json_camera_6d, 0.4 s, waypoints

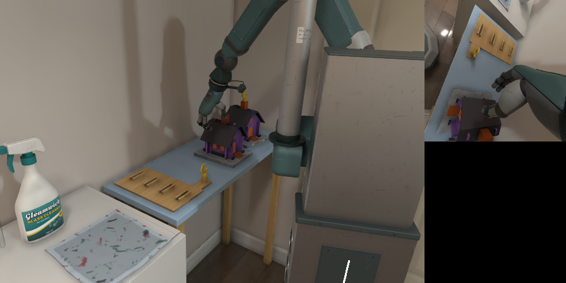R 15 -70 1210, 28 58 76, -84 54 -10, 48, tips 15 15 124, 21 78 126, 5 78 126. Base. Camera 582, 2 -92 -40
{"arm": {"position": [0.015, -0.070, 1.210], "rotation": [0.472, 0.610, -0.637, -0.835, 0.541, -0.100], "gripper": 0.048, "thumb": [0.015, 0.015, 0.124], "index": [0.021, 0.078, 0.126], "middle": [0.005, 0.078, 0.126]}, "base": [0.000, 0.000, 0.000]}

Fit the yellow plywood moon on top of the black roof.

{"arm": {"position": [-0.013, 0.002, 1.153], "rotation": [0.060, 0.676, -0.734, -0.989, 0.138, 0.046], "gripper": 0.038, "thumb": [0.015, 0.020, 0.124], "index": [0.021, 0.073, 0.125], "middle": [0.005, 0.076, 0.125]}, "base": [0.000, 0.000, 0.000]}
